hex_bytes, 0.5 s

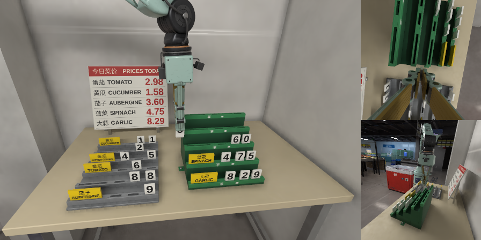R 2 282 583, 5 100 1, 12 0 -99, 5. Base. Camera 456, 1 41 91, 100 -1 0

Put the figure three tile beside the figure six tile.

DDE8F67D9800800800FFF800800800
